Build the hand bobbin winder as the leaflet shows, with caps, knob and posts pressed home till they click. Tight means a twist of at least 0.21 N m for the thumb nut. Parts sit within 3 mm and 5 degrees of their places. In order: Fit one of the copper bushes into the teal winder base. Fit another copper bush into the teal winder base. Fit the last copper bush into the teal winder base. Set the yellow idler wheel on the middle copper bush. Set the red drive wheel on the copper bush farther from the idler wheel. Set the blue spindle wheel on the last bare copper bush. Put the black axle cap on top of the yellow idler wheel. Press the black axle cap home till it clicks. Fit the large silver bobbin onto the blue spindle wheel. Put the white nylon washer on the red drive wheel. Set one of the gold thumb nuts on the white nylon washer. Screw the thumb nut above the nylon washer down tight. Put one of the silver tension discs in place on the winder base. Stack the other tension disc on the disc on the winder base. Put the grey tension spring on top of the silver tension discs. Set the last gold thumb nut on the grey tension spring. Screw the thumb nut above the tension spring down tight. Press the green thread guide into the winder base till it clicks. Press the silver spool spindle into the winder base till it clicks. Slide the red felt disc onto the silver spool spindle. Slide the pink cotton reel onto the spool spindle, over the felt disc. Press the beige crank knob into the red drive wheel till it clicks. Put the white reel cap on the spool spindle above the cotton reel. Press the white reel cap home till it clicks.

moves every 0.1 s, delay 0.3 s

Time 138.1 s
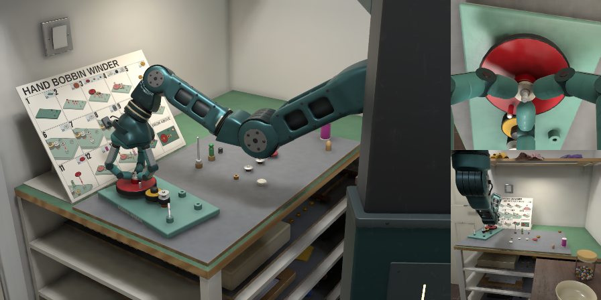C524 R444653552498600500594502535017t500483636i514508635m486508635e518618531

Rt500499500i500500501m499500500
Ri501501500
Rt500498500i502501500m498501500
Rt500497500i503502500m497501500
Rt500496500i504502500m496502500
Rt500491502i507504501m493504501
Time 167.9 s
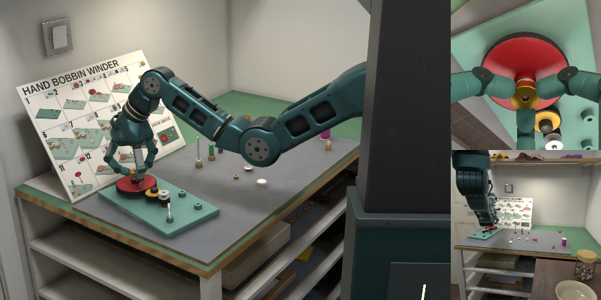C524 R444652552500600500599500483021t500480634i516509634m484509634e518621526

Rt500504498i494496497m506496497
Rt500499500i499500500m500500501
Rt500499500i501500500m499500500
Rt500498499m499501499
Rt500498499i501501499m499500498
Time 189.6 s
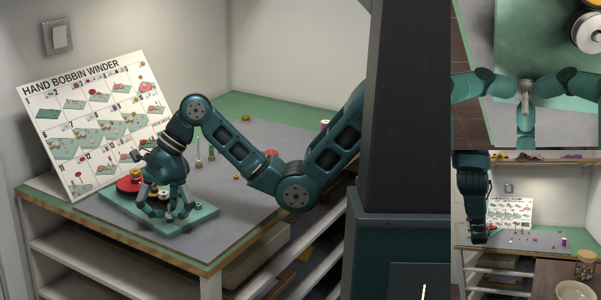C524 R467658515501600498593500537020t500481635i516509635m485509636e535640511

Rm496502501
Rm498501501
hold
R500499500
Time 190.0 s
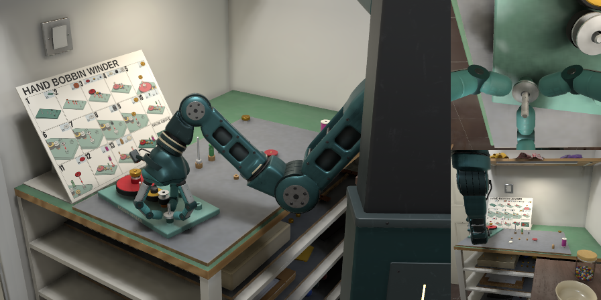C524 R467658515501600498593500537032t500475636i521512636m479512636e535640511

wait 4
R500498500
R500487500
R500475502
R499466508500502500500
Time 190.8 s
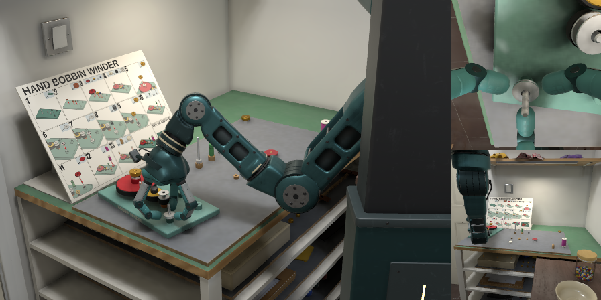C524 R467658515501600498593500537034t500474636i522513636m478513636e535640511

R497464517500504500500
R496475533500507500500
R496489548500510499500
R497496554500511500500
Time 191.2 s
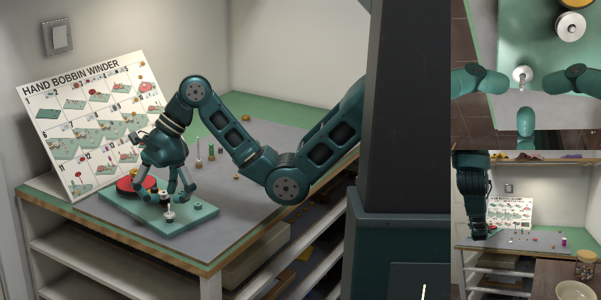C524 R466645518500600498594500535034t500474636i522513636m478513636e527634514

R499498555500512500500
R503498554500512500500
R506497554501511500500
R509497553501511500500
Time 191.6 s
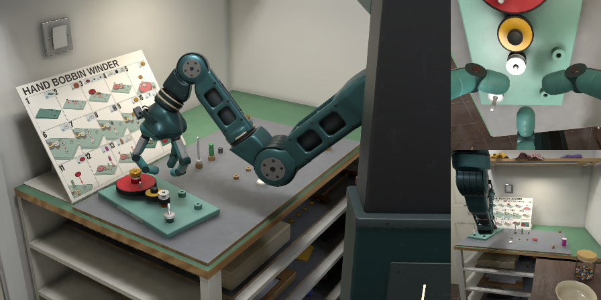C524 R465642541501600498598500519034t500474636i522513636m478513636e526629526

R511497553501511501500
R514498552501511500500
R517497551501510500500
R520497550501510500500
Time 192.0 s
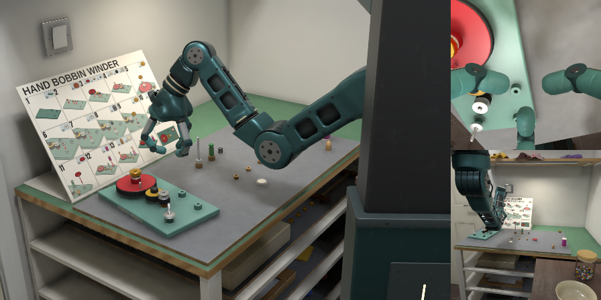C524 R468640561500600498600500504034t500474636i522513636m478513636e527626534

R522497550501511500500
R524498548501511500500
R526499547501510500500
R528506545501510500500
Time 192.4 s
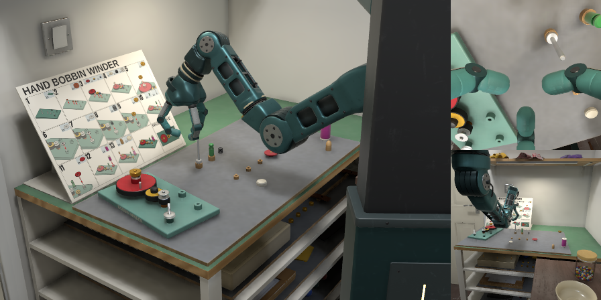C524 R476639586500600498599500486034t500474636i522513636m478513636e532621548

R528515541501510500500
R525529533501508500500
R520539525501505500500
R512540514501503500500
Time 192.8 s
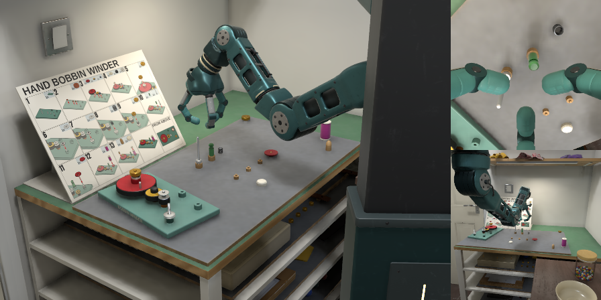C524 R488642606500600499596500471034t500474636i522513636m478513636e539619556

R505535506501502500500
R501521501
R500507500
hold
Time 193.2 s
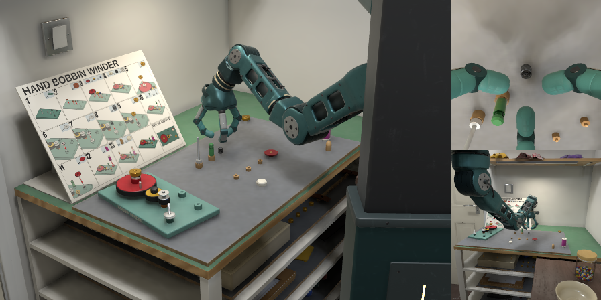C524 R494658613500600499594500466034t500474636i522513636m478513636e545624556

hold
R500508499t500505500i496498500m504498500
R500515498
R500514498t500502500i498499500m502499500
R499507500t500502499i498499499m503498499
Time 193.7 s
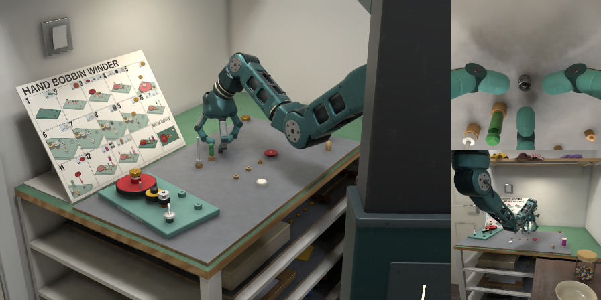C524 R494660613500600500594500465034t500474636i522513636m478513636e545624555

R499503500t500501500i499499500m501499500
Rt500500499i498499499m502499499
Rt500502499i495497498m504497498
Rt500501500i499500500m501499500
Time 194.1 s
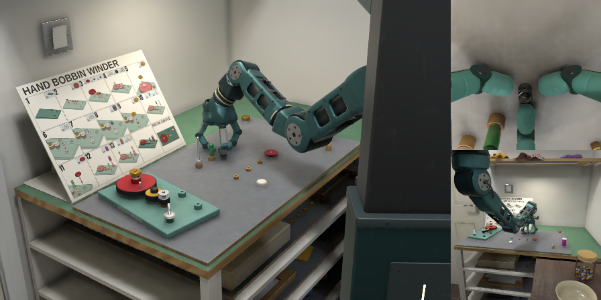C524 R494665613500600500594500465026t500479636i519511636m482511636e546626554

Rt500501501i499500501
Rt500506501i497498501m503498501
Rt500504501i497498501
Rt500505500i496498500
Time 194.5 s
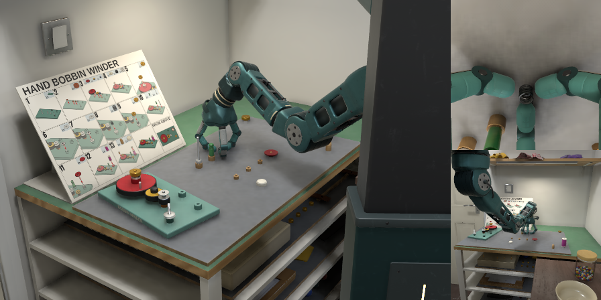C524 R494666613500600500594500465021t500480636i516509635m484509636e546626554

Rt500504500i496498500m504498500
Rt500504500i496498500m504498500
Rt500501499i498499499m502499499
Rt500502497i496498496m504498496
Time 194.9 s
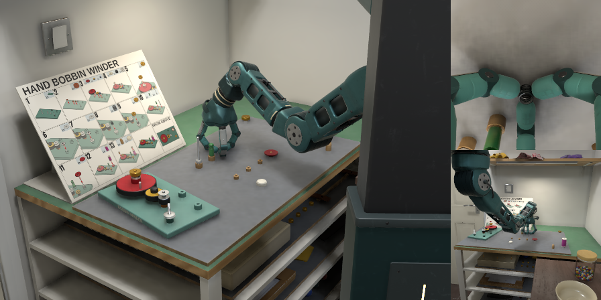C524 R494666613500600500594500465013t500485637i513507636m487507636e546626554

Ri496497496
Rt500504498i495497497m505497497
hold
hold
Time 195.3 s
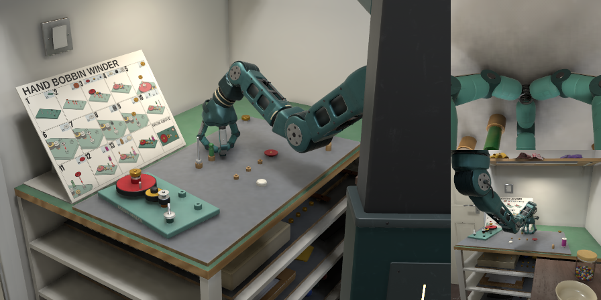C524 R494666613500600500594500465009t500487636i511506635m489506635e546626554

R500486500
R500471499
R496459496500499500500
R492455490500497500500
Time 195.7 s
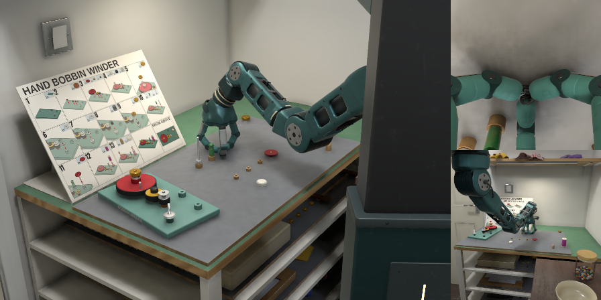C524 R494665613500600500594500465009t500487636i511506636m489506636e546626554

R485458481500495500500
R479467472499493499500
R474479465500491499500
R473489460500490500500
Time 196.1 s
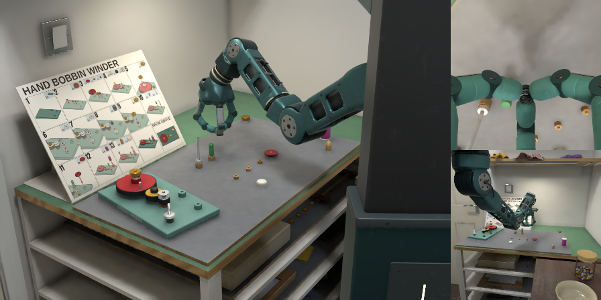C524 R490646608500600500595501469009t500487636i511506636m489506636e541621556

R474497457499490500500
R476501455499490500500
R479503454499489500500
R480503453500489500500
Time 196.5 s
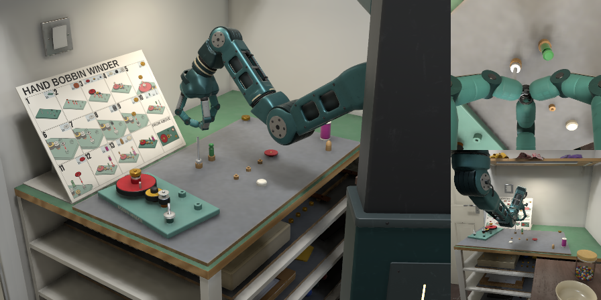C524 R479639591500600500599500483009t500487636i511506636m489506636e533620550

R482503452500489500500
R485502452499489500500
R488502451499489500500
R489503451499489500500
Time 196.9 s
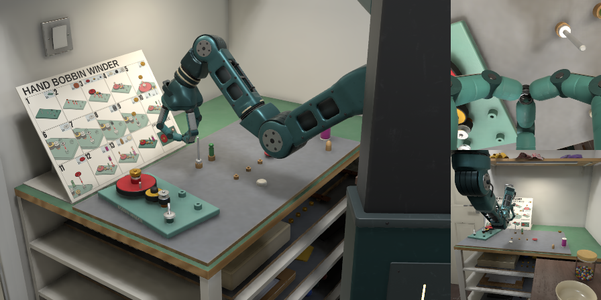C524 R470641571500600501600500500009t500487636i511506636m489506636e529624540

R492503450500489500500
R494502449500489500500
R497502449499489500500
R500502450499488500500
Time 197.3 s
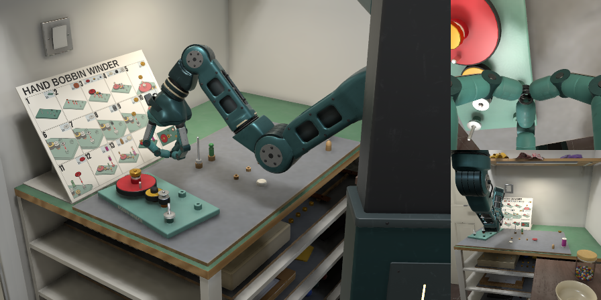C524 R466642549500600500599500516009t500487636i511506636m489506636e526628529

R502502450500488500500
R504504452500489500500
R505509462499491500500
R504513475499494500500
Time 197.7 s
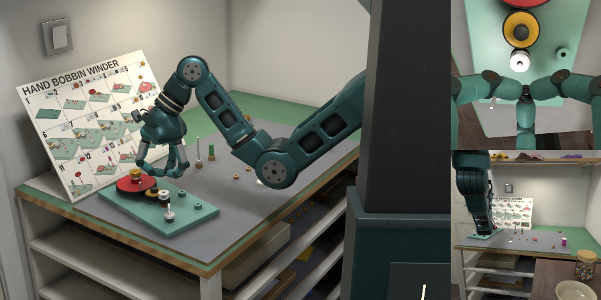C524 R465643527500600500594500533009t500487636i511506636m489506636e526632518

R502510488
R501504497
hold
Ri495496497
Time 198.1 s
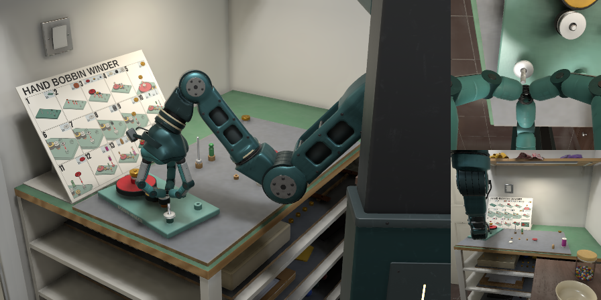C524 R467647515500600500591500542009t500487636i511506636m489506636e529635512

hold
R500502500500500501500
R500505500500500502500
R500506500501500502500
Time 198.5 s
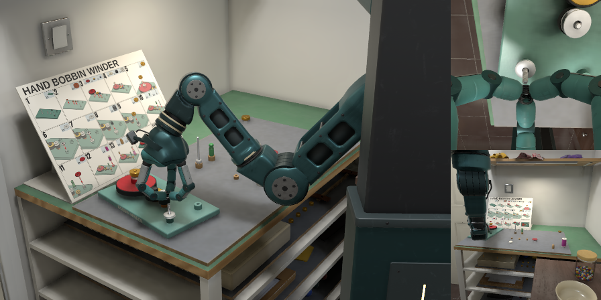C524 R467647515500600500591500542009t500487636i511506636m489506636e529636512

R500505500
R500505499
R500505499
R501505500
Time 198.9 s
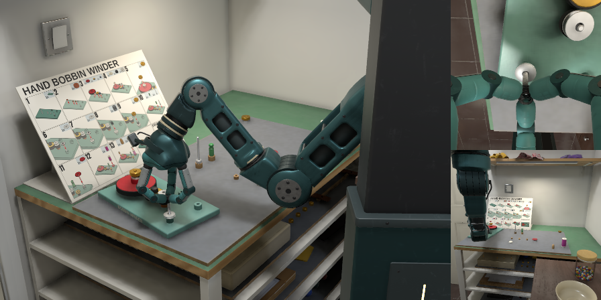C524 R467649515498600501591502542009t500487636i511506636m489506636e531637512

R501504500
R500504500i495496496
R500504500
R500503500
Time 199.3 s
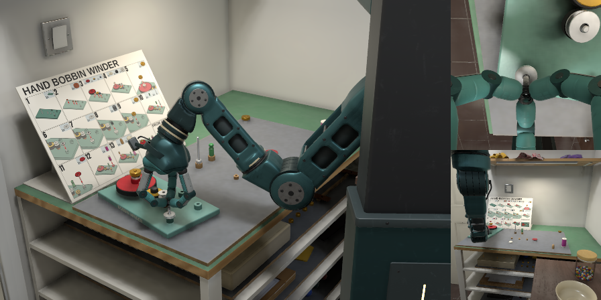C524 R467652515498600501591502542009t500487636i511506636m489506636e532638511

hold
hold
R500506500i495496496
R500512500i495496496
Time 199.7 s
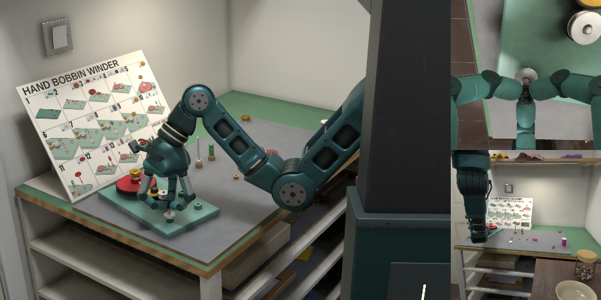C524 R467653515498600501591502542009t500487636i511506636m489506636e533639511

R501511500i495496496
R500506500i496496496
R500503500i496496496
Ri496496497
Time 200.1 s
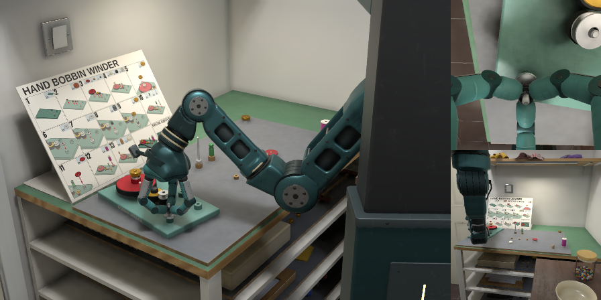C524 R467656515498600501591502542009t500487636i511506636m489506636e535640511

Ri496496497
Ri496496497m504497498
Ri495496497
Ri495496497
Ri496496497
Ri496496497
Ri496496497
Ri496496497
Ri496496497
Ri496496497
Ri496496497
Ri496496497
Ri496496497
Ri496496497
Ri496496497
Ri496496497
Ri496496497
Ri496495497
Ri496495497
Ri496495497
Ri496495497
Ri496495497
Ri496495497
Ri496495497
Ri496495497
Ri496495497
Ri496495497
Ri496495497
Ri496495497
Ri496495497
Ri496495497
Ri496495497
Ri496495497
Ri496495497
Ri496495497
Ri496495497
Ri496495497
Ri496495497
Ri496495497
Ri496495497
Ri496496497m503497498
Rt500501499i498498499m501499499
Rt500499500i501500500m499500500
hold
Rt500498500i502501500m498501500
R500500500t500497500i502501500m498501500
Rt500495500i504502500m495503500
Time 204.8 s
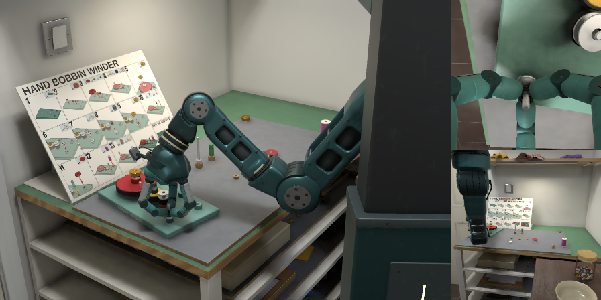C524 R467657515498600501591502542010t500486636i512507636m489507636e535640511

Rt500488500i509505500m491505500
Rt500486500i512507500m488507500
hold
Rt500495500
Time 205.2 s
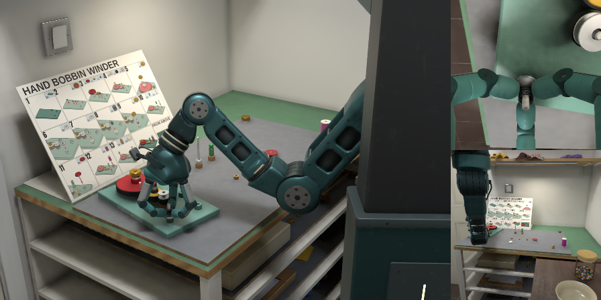C524 R467657515498600501591502542018t500482636i515508636m486508636e535640511

hold
hold
Rm499501500
hold
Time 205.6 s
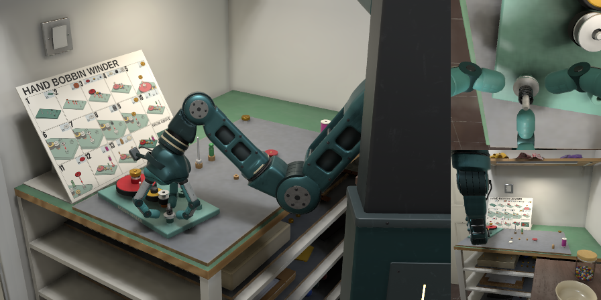C524 R467657515498600501591502542042t500470636i525515636m475514636e535640511

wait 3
R500499500
R500490500
R500478501
R496469506499502501500
R491466514499505502500
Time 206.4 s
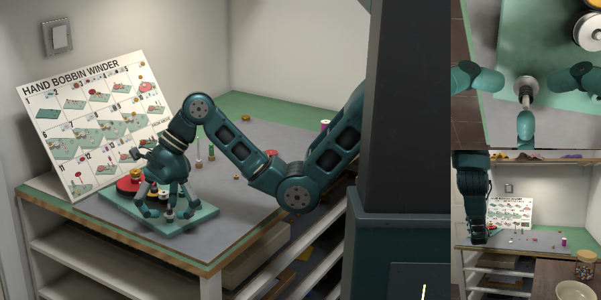C524 R467655515498600501591502542043t500470636i526515636m474515636e534640511

R485475527498509503500
R480489539498513504500
R478497546498514505500
R480499548498514506500
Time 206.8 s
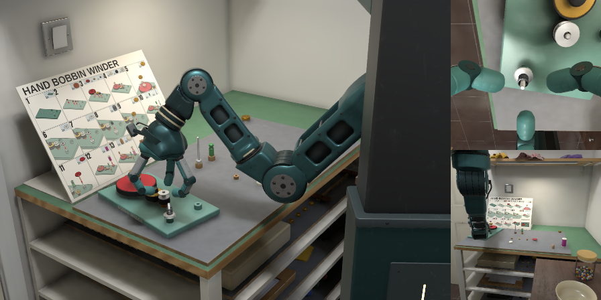C524 R463643521495600499593505535043t500470636i526515636m474515636e527633516

R484499550499515506500
R487499550499515506500
R490498551500514506500
R492498551500513505500
